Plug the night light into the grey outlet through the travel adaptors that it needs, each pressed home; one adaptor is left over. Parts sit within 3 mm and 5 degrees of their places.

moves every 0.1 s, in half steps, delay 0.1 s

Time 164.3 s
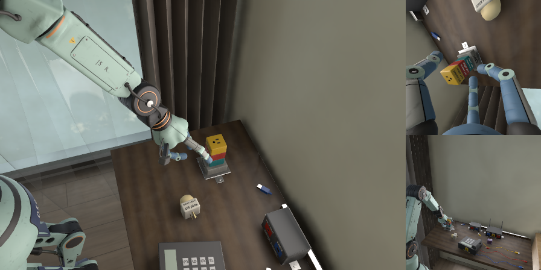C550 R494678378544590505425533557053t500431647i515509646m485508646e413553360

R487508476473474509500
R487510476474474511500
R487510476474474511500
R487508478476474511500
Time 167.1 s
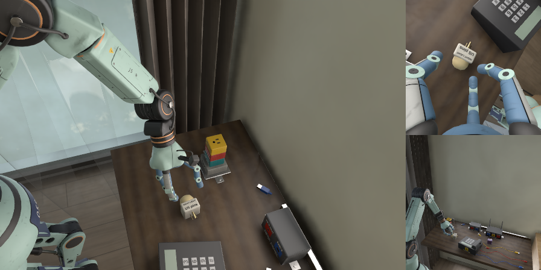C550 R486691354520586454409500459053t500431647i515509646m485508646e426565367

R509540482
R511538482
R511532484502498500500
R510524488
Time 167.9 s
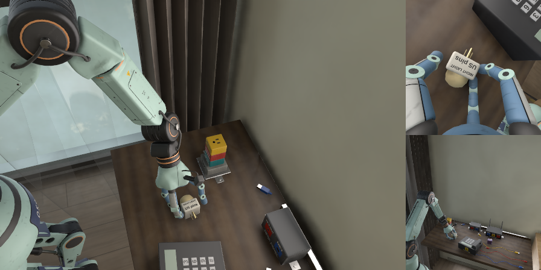C550 R490704348521587455409500459053t500431647i515509646m485508646e434573366

hold
hold
Rt500514500i496498500m504498500
hold
Rt500512500i496498500
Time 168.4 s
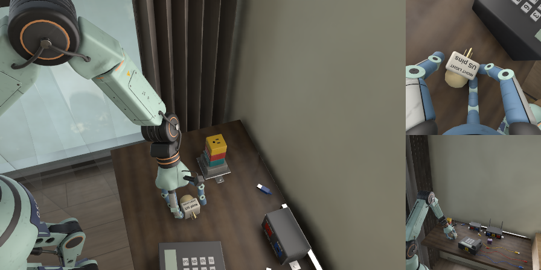C550 R490704348521587455409500458046t500438647i514508647m486508646e434573366

Rt500507500i496497500m504498500
Rt500505500i496497500m504498500
Rt500500499i496497500m502499500
Rt500501500i499499500
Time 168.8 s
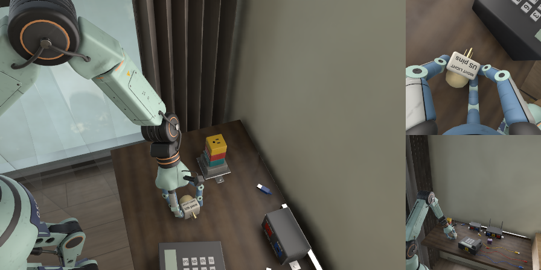C550 R490704348521587455409500458036t500445647i510506647m490507647e434573366

Rt500505500i495497497m505496497
Rt500511500i491494494m509494494
Rt500513499i488492492m512492492
Rt500513499i491492493m509493494
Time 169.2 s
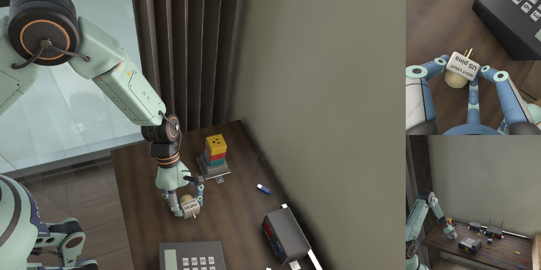C550 R490704348521587455409500458032t500446647i507506646m493505645e434573366

Rt500513499
Rt500512499i492492494
Ri492492495
hold
R500496500
R500482502i493491494m507493495
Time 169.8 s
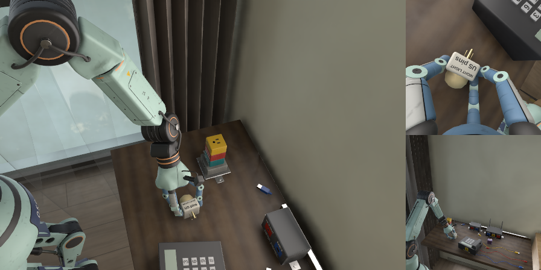C550 R490704348521587455409500458031t500446646i507505646m493505645e434573366

R503466504502502498500
R502458508509508494500
R502456512516514489500
R505460515522518486500
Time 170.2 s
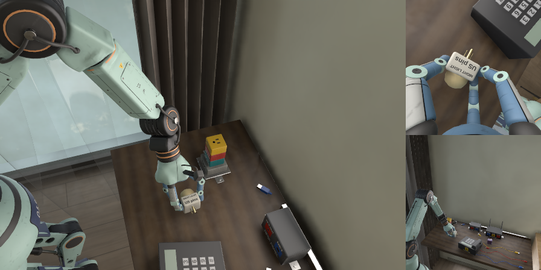C550 R490696349522588458408505462031t500446646i507505645m493505645e431569365

R505464517527520482500i494491495m506492496
R505466517527522482500
R505468517525522483500
R506472519527520482500
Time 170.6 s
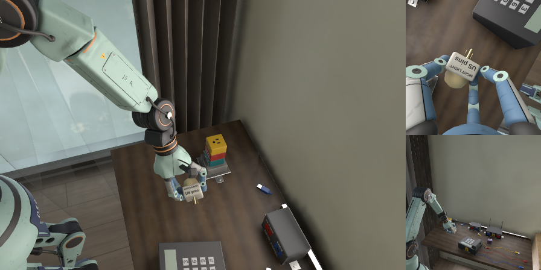C550 R491688353528592471405523480031t500445646i507505645m493504645e424561361

R508472521527520484500
R508472521527522484500
R509472523527520484500
R509474525527520484500
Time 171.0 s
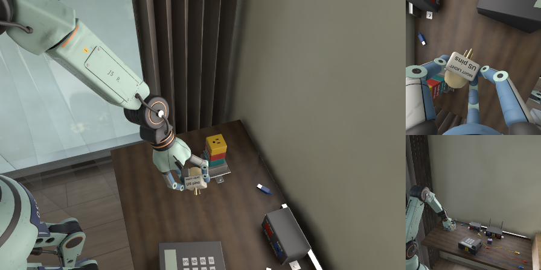C550 R493682358536592485407537501031t500445646i507505646m493504645e418556358

R509476525527520484500i495490495m505493496
R509478525528520486500
R511478524528520486500
R511478526530520486500
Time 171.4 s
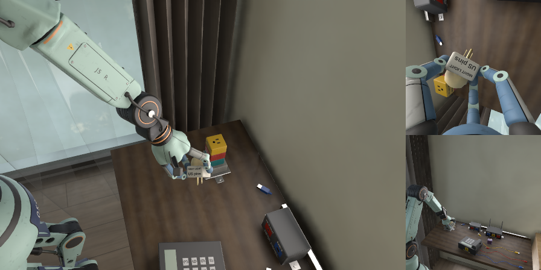C550 R496677364545589498414544524031t500445646i507504646m493504645e413553356

R512478528530520486500
R512480530530520486500
R512480530528520486500
R514482530528520486500m504493496
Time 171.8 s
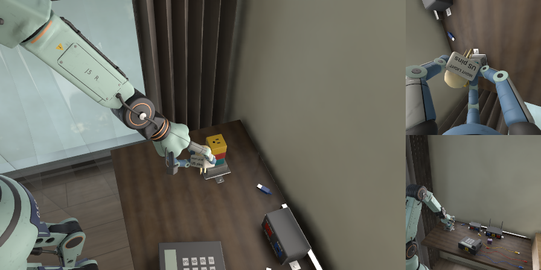C550 R499672371555583510424545547031t500445646i507504646m493504645e411551356

R514482532530518486500
R515484534530518488500
R515484536531518490500
R515488536531518490500i496491496m503493497
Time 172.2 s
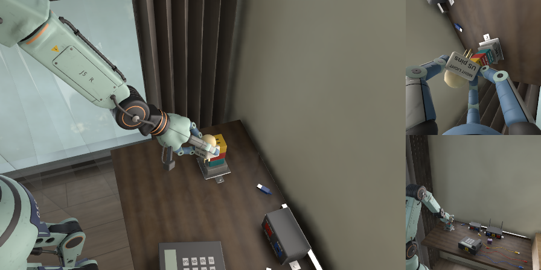C550 R502667378565574519436539566031t500445646i507504646m493504645e410551356

R517490533530518488500
R517494535530518488500
R517496535531518490500
R517498535533520489500
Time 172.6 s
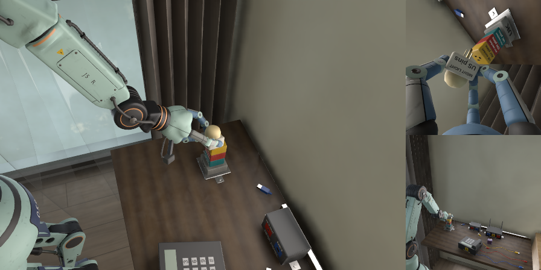C550 R506665386573563526449526582031t500445646i507504646m493504645e412553359

R517502535531520492500
R516506527527516493500
R512510520523514493500
R507508513517512495500
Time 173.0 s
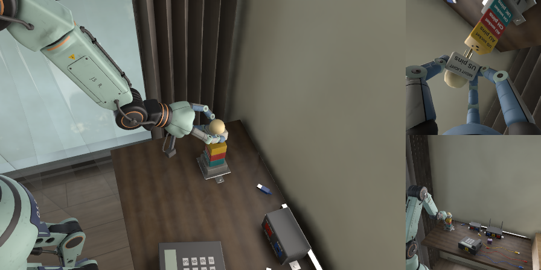C550 R510665393581552528462509592031t500445646i507504646m493504645e417556363

R504506507511508496500
R500504502
hold
R500500500500500500500
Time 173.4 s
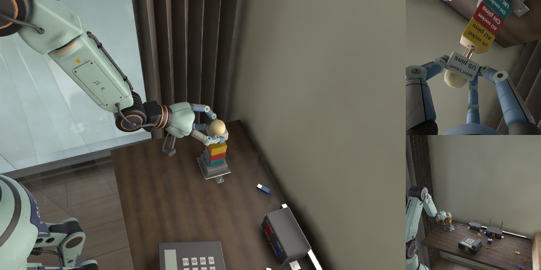C550 R511667394583548527467503594031t500445646i507504646m493504645e420559365

hold
Rt500520498i491488492m508489494
R502500500502504500500t500534493i476480478m523481480
R504502497504506499500t500549483i464475457m535476460
R504506499t500551481i463474454m535475457
R502510500t500552481i463474455m535475458
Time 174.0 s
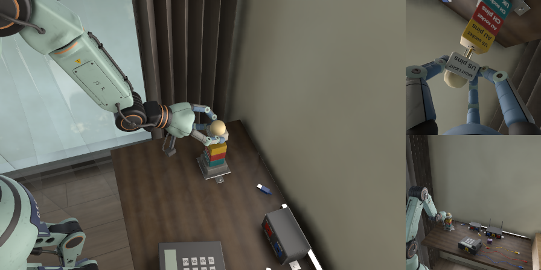C550 R511667394584548526469502595028t500446646i506504645m495504644e420559365

R500512500t500549483i460476451m538477452
R500512500
R500510500m538476452
R500510502
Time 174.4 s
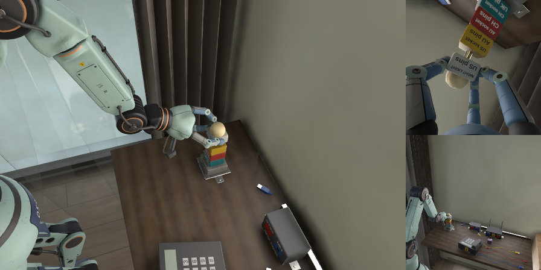C550 R512669394584548526470502595028t500448646i505505645m496505644e422561366

R498512502
R498514502
R498514502
R500516500
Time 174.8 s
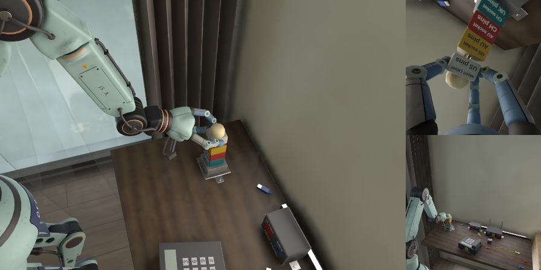C550 R512671394584547526469502595028t500448646i505505645m496505644e423562367

R500518500
R500518500
R500520500
R500520500
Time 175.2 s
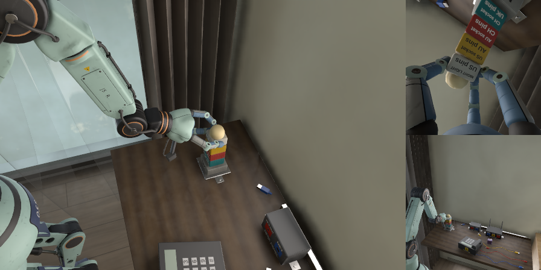C550 R512673395584547526469502595028t500448646i505505645m495505644e425564367

R500524500i462475451
R500528500
R500530500
R502502502500500502500i463475452
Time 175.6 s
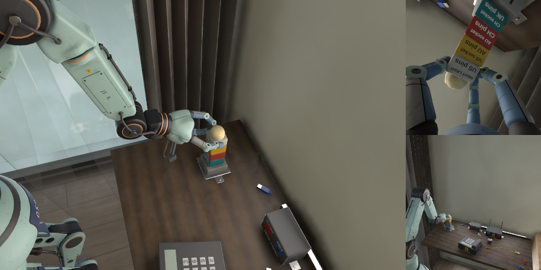C550 R512674394585546526469503595028t500448646i503505644m494505645e426565368

R502500502501500504500
hold
hold
hold
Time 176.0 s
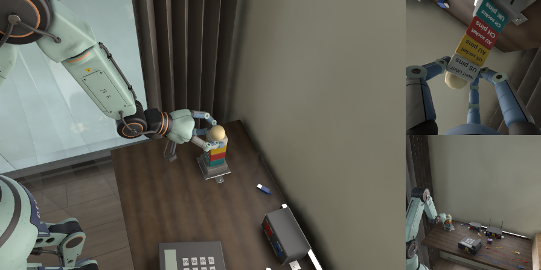C550 R512673394585547526469504595028t500448646i504505644m495505645e425564367

hold
R498496502503500504500
R498492502
R500496502i462475451
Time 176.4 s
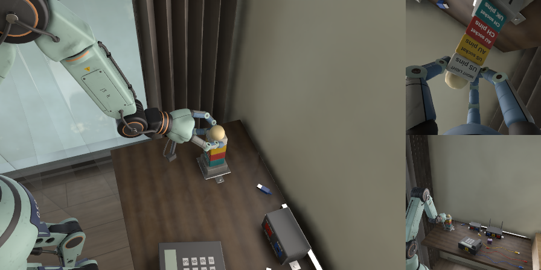C550 R511673394584548526469503595028t500448646i504505645m495505645e424564367

R500498502
R500500500
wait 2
Rt500526495i476484479m524485479
Rt500501500i499500500m501500500
Rt500498500i502501500m498501500
R500500502t500496500i503502500m497502500
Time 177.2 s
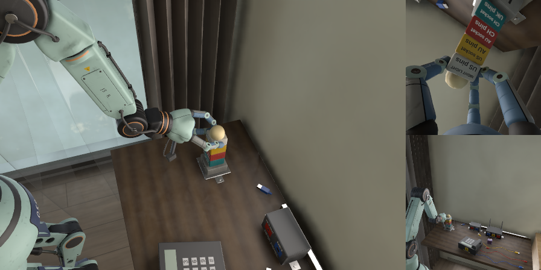C550 R511673395584548526469502595031t500446646i505506646m494506645e424563367

Rt500491500i513507500m486507500
Rt500478500i535518501m465518501
Rt500473500i546524501m454524502
Rt500481500i539520500m462520500
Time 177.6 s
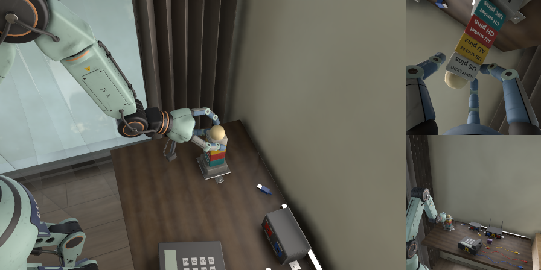C550 R512673395584548526469502595071t500430646i525517647m474517647e424563367

Rt500494500m478512499
Rt500504501
Rt500508501
Rt500510500
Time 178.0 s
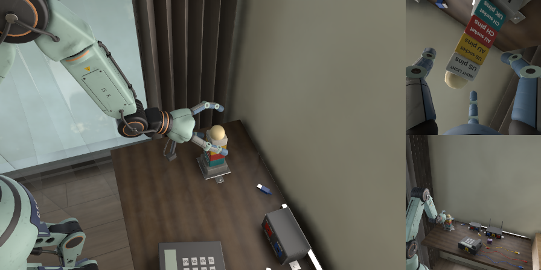C550 R512673395584548526469502595123t500420647i556532647m444532647e424563367

R493494497500500502500t500510500
R480486494t500509500m499500500
R465468489498500502500t500506500
R448450484497500505500
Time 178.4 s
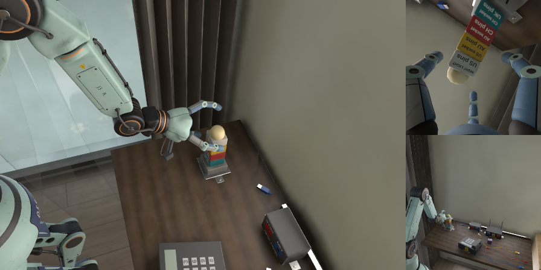C550 R509671394583549526469502595115t500433647i556533646m444532647e422562366

R439436481
R437428480499502504500
R444430483500500502500
R455436487502500498500
